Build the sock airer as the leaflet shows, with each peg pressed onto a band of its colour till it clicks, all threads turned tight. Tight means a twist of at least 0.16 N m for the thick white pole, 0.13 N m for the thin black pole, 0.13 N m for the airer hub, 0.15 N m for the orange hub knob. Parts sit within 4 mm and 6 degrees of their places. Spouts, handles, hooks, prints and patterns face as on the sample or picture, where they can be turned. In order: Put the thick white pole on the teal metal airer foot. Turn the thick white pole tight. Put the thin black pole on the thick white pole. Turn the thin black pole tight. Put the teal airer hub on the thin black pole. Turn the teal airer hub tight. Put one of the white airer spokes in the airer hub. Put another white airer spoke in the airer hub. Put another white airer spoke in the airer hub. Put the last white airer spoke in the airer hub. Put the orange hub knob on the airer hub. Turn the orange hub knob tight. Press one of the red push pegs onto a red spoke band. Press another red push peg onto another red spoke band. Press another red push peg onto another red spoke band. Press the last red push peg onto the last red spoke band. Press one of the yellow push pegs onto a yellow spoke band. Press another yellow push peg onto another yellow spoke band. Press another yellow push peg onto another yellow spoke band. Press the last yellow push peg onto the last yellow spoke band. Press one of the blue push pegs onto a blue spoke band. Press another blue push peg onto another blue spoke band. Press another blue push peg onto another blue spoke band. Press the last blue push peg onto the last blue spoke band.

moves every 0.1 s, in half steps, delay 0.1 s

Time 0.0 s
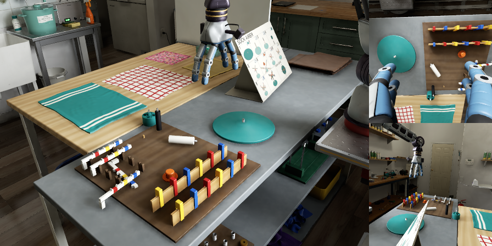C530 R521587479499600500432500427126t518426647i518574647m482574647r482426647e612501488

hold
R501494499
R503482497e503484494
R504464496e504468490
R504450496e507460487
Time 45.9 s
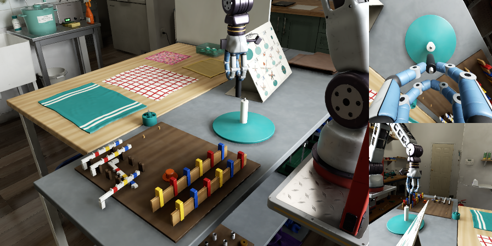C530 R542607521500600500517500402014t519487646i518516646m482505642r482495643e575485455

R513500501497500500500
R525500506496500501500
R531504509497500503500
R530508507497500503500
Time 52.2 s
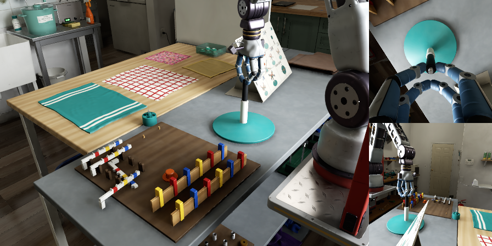C530 R557612523502600502463499593013t519487646i518516646m482505642r482495643e580485458

R497502486500618497500
R494502486501618499500
R493502487501618499500
R490502490500616500500
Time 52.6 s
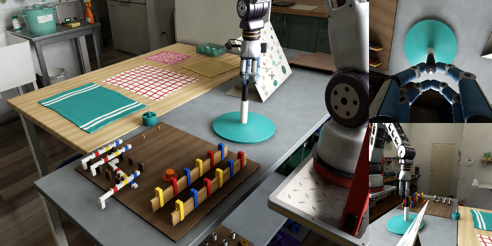C530 R556612520503600500546499589013t519487646i518516646m482505642r482495643e579485457

R487502493500616500500
R484502496499618499500
R484502499499618499500
R484502501500618500500
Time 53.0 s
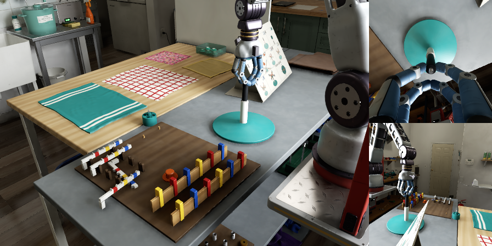C530 R553612518502600497597499524013t519487646i518516646m482505642r482495643e579485456

R484502504501618499500
R486502508499618499500
R487502510500614500500
R492502511500594500500
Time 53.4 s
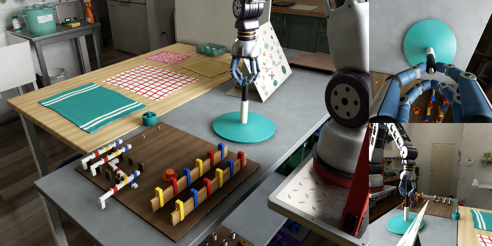C530 R550612519499600497576499435013t519487646i518516646m482505642r482495643e578485457

R494502508500570500500
R497502506500538500500
hold
hold
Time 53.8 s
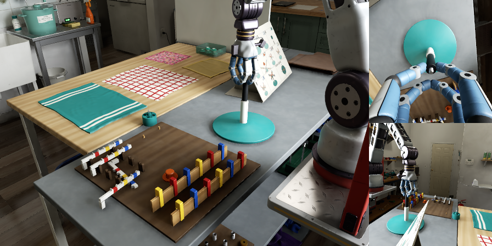C530 R549612520498600498551499414013t519487646i518516646m482505642r482495643e577486458

R500500500500500500500
hold
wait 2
R501502501500496500500t500526486i500461476m500472481r500528481
R501502501500494500500t500511496i500482493m500487494r500513494
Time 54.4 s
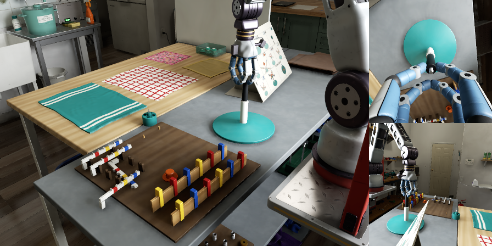C530 R549612520498600498551499414013t519487646i518516646m482505642r482495643e577485458

R501502501500492500500t500499500i500499500m500501500r500499500
R500502500500488500500i500500501m500502500r500498500
R503504497500470500500t500499500i500500499
R504504493500446500500i500499499m500501499r500499499
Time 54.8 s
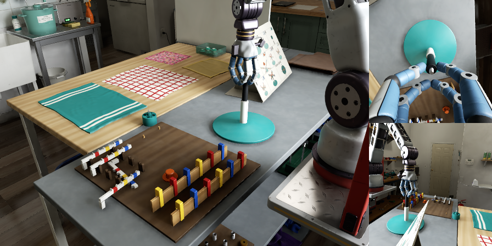C530 R550612520499600498561499421018t519485646i518519647m482507643r482493643e577486458

R508502492501418501500t500498500i500501499m500502500r500498500
R510502490501398501500t500493500i500505500m500508501r500492501
R514502492501388501500t500491500i500507500m500512503r500488503
R516502496501384501500t500494500i500505500m500512503r500488503
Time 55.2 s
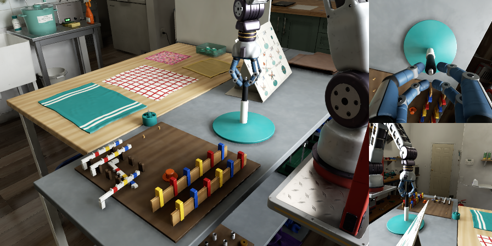C530 R551613518500600498595499467025t519480646i518521646m482512643r482488644e578485457

R518500499501382501500t500498500i500501500m500509502r500491502
R517502503501384501500
R516502507501384501500m500502501
R514502511501384501500
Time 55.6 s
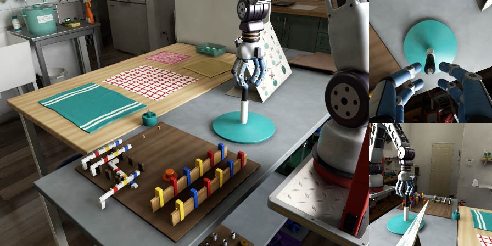C530 R555613518501600499587500549032t519476646i518524646m482522646r482478646e579484456

R513500513500384503500
R510500516500384503500
R504500518501384501500
R500500517500382500500
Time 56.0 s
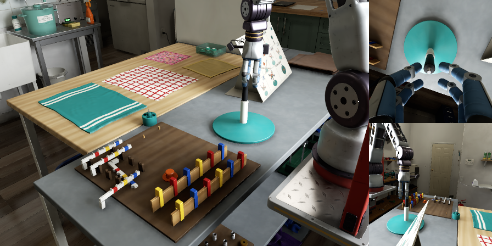C530 R557613521500600500521500598031t519476646i518523646m482523647r482477646e580485457

R496500516500382500500
R493502516499384501500
R490500516499384501500
R487500513500384500500
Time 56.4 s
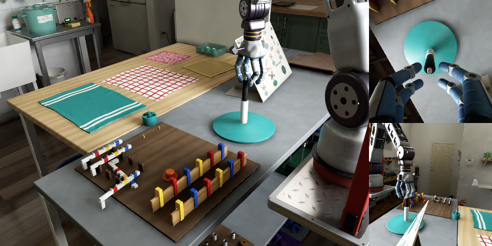C530 R556613525500600500441500581031t519476646i518523646m482522647r482477646e580486460

R486500508501384501500
R483500506501384501500
R483500503500384500500
R482500499500384500500
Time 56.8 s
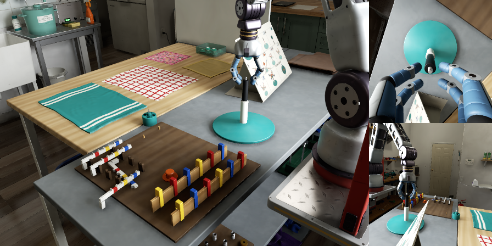C530 R553613527500600500400500510031t519476646i518523646m482522647r482477646e578487461

R484500496499384501500
R484500493499384501500
R486500489500384500500
R489500486501384501500
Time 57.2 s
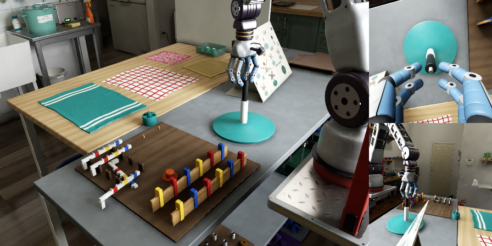C530 R550613526500600500427500432031t519476646i518523646m482522647r482477646e577487461

R493500484500384503500
R496500484499388501500
R499500484500406500500
R500500489500430500500
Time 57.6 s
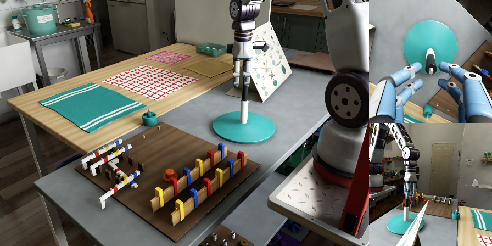C530 R548613522500600500499500400031t519476646i518523646m482522647r482477646e576487459

R500500494500462500500
R501500499500486500500
hold
hold
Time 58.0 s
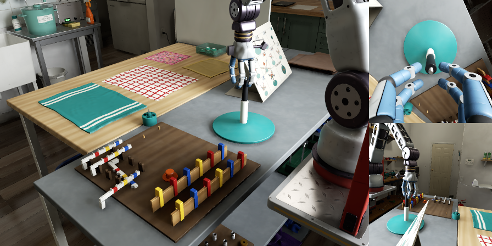C530 R549613521500600500524500403031t519476646i518523646m482522647r482477646e576486458

R500500500500504500500m500498500r500501501
R500500500500510500500t500504501i500496501m500495500r500504501
R499500504500524500500t500508500i500492500m500491500r500508500
R499500507500544500500t500510500i500489500m500495500r500510500
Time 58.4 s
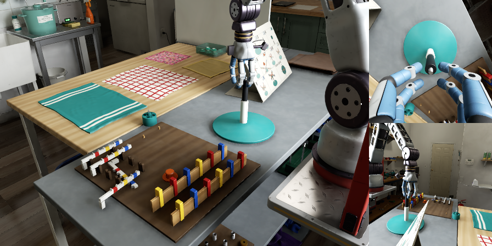C530 R549613521500600500518500402028t519479647i518522647m482520647r482479647e576486458

R500500511500574500500t500505500i500495500m500495500r500506500
R504500516500600500500t499500500i500501500m500495500r500505500
R506502517500614500500t500513494i500481491m500481492r500517492
R507500516499618499500t500525487i500464479m500466480r500533480
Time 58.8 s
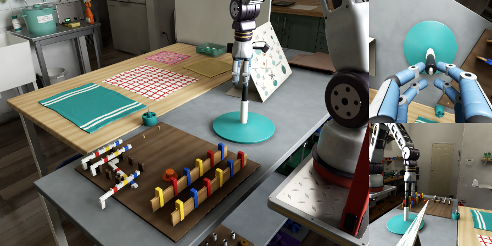C530 R549613524500600500461500408019t518484647i518518647m482512647r482488647e576487460

R511500514499616499500t500532480i500454468m500461470r500538470
R514498511501616499500i500456470m500466474r500534474
R516498507501616499500t500533480i500454468m500465473r500535473
R517498503500616500500r500535474
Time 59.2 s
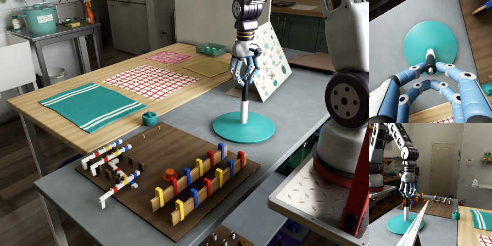C530 R552614526500600500405500468014t518486645i518516646m482504643r482495642e577487461

R517498500500618500500
R517498497500618497500
R516498493499616499500
R514498492500616500500
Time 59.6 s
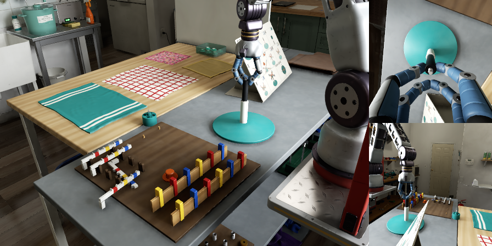C530 R555614526500600500413500550014t519486645i518516646m482504643r482495642e579487461

R511498489500616500500
R509498486499616499500
R504498484499618499500
R501498484500618497500
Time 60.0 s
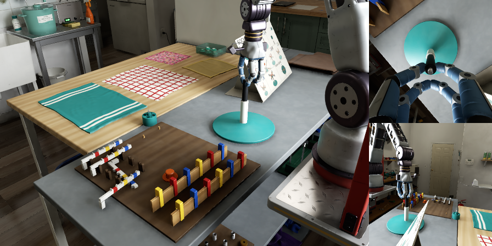C530 R557614523500600500479500598014t519486646i518515646m482504643r482495642e580486459

R497498483501616499500
R493498484500616500500
R490498487500618500500
R489498489499618499500
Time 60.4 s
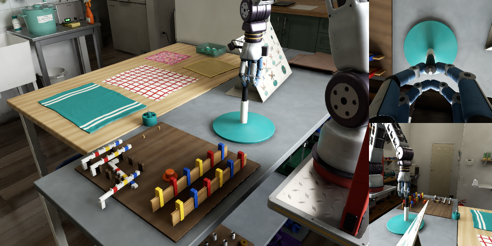C530 R556614519500600500559500580014t519486646i518515646m482504643r482495642e580485457

R486498491500616500500
R484498496500616500500
R484498499501618499500
R483498503500618497500
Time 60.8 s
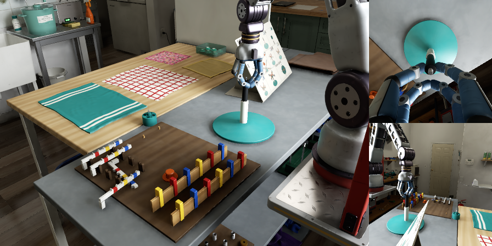C530 R553614518500600500600500509014t518486646i518515646m482504643r482495642e579484456

R483498506500616500500
R486498508500612500500
R489498508500594500500
R492498508501570499500
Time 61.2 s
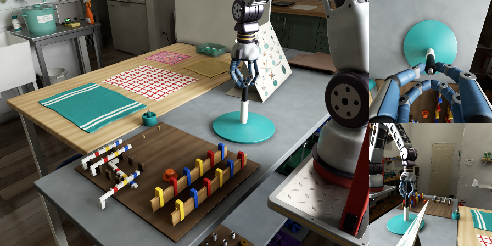C530 R550614519500600500575500433014t518486646i518515646m482504643r482495642e577485457

R496498504501540499500
hold
hold
hold
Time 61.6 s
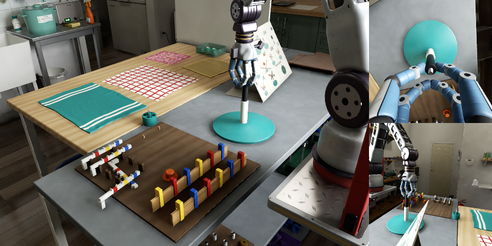C530 R549614520500600500556500417014t519486646i518515646m482504643r482495642e577486458

hold
hold
R500496500
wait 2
R500496500500496500500t500518492i499474488m500480489r500520489
R501496499500494500500t500499500i500499500m500499500r500501500
R501496499500492500500i500501500m500501500r500500499
R501498499500488500500r500500499
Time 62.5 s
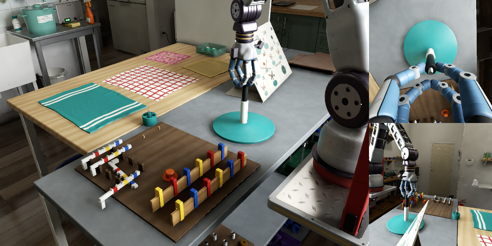C530 R549613520500600500558500419016t519485646i518516647m482505643r482494643e577485457

R503500497500472500500t500500499m500500499r500500499
R506500494500448500500i500500499
R510500493500420500500t500496499i500503499m500504500r500496500
R514500492500398500500t500492500i500506499m500512502r500489502
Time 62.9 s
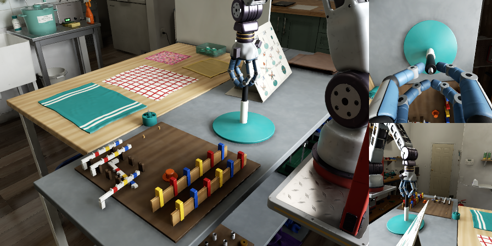C530 R550613519500600500574500433020t519483646i518518647m482507643r482493643e577485457

R517500494500388500500t500493501i500506500m500513503r500487503
R517500497501386501500t500497501i500503501m500511503r500489503
R517500503500384503500t500501501i500500501
R518500504499384501500m500504501r500497501
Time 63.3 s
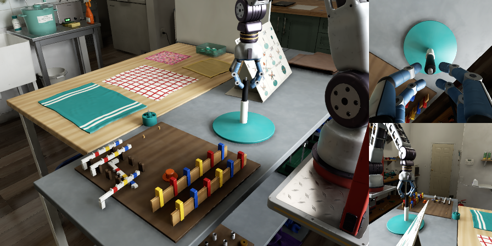C530 R553613518500600500599500514032t519476646i518524646m482520646r482480646e579484456

R516500510500386500500t500501500r500498500
R513500510500386500500
R510500513500384500500r500499500
R507500516500384500500
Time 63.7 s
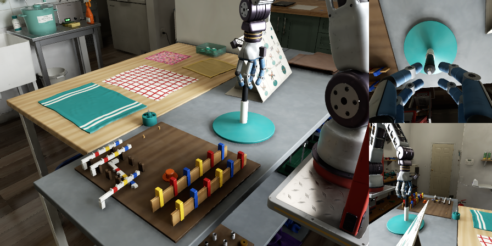C530 R556613519500600500564500576030t519478646i518523647m482523647r482478646e580484457

R504500518501384501500
R501500518500386503500
R497500517499386501500
R493500516500384500500
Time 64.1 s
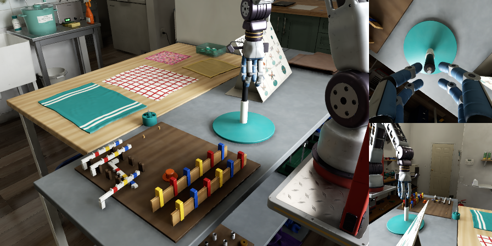C530 R557613523500600500476500597030t519478646i518523647m482523647r482477646e580486459

R489500514500384500500
R486500511500386500500
R484502510501386501500
R484500504501384501500
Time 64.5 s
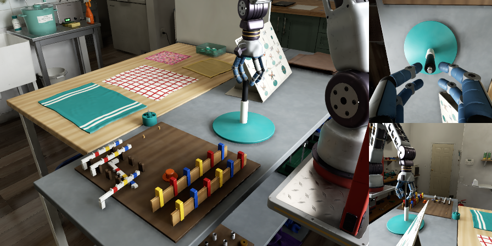C530 R555613526500600500417500557030t519478646i518523647m482523647r482477646e579487461

R484500501500384500500
R482500499500386500500
R483500494499386501500
R483500491499384501500
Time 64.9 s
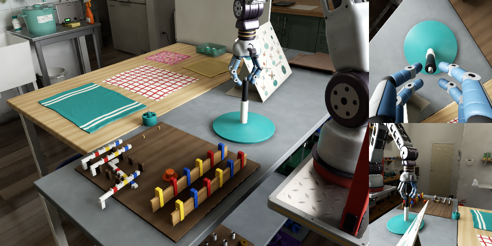C530 R551613526500600500406500467030t519478646i518523647m482523647r482477646e577487461

R487500490500384500500
R490500487501386501500
R493498484500386503500
R494500483499388501500
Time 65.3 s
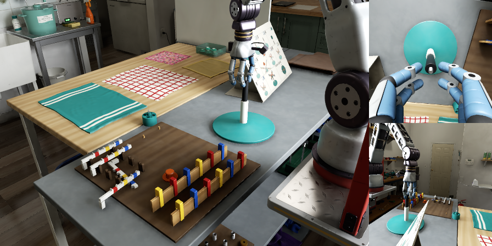C530 R549613524500600500452500412030t519478646i518523647m482523647r482477646e576487460

R499500484500406500500
R501500490500432500500
R501500496500462500500
hold
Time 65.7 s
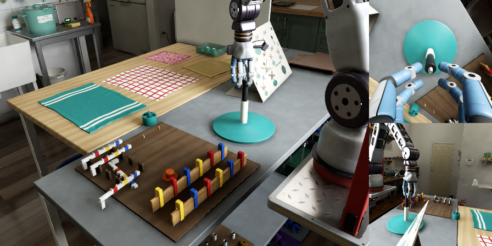C530 R549613521500600500517500402030t519478646i518523647m482523647r482477646e576486458

hold
hold
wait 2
R501502499
hold
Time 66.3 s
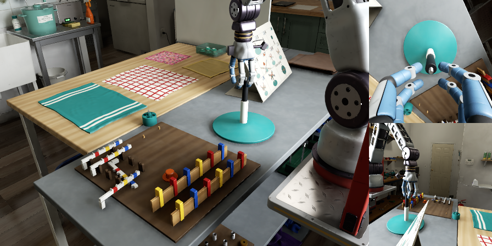C530 R549613521500600500523500403030t519478646i518523647m482523647r482477646e576486458

hold
hold
R499500501500502500500t500503500i500496500m500496500r500503500
R499500501500508500500t500506500i500493500m500493500r500506500
R499500504500524500500t500509500i500490500m500490500r500509500
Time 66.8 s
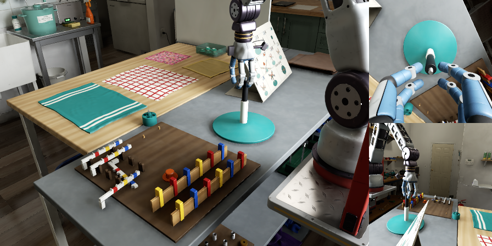C530 R549613521500600500522500402026t519479646i518521647m482521647r482479646e576486459

R500500506500544500500t500504500i500495500m500495500r500509500
R500500511500576500500t500499500i500499500m500494500r500505500
R501500516500602500500t500501500i500497499m500498500r500501500
R506502517500614500500t500515494i500479491m500481491r500517492
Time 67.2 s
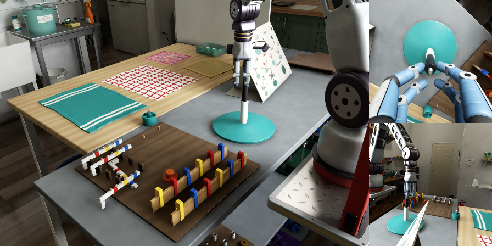C530 R549613523500600500480500402019t519482647i518517647m482513647r482487646e576487459

R510500516500616497500t500528486i500462478m500466478r500533479
R513500513500616497500t500535478i500453466m500460468r500540469
R514500511500616500500t500533480i500454468m500466474r500534475
R516498507500616500500m500466475
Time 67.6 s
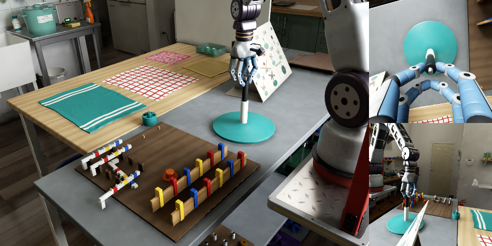C530 R551614526500600500414500449014t518486646i518515646m482504642r482495642e577488461

R516498504500616500500i500454468
R517498500501616499500r500534475
R517498497500618497500t500530483i500457472m500469479r500531479
R514498494499618499500t500533480i500454468m500466475r500534475
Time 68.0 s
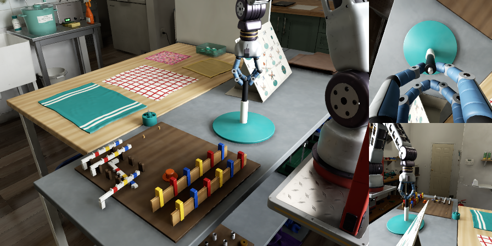C530 R554614526500600500405500530014t518486646i518515646m482504642r482495642e578487461

R513498490500616500500
R510498487500616500500
R507498487500616500500r500534476
R503498486499618499500
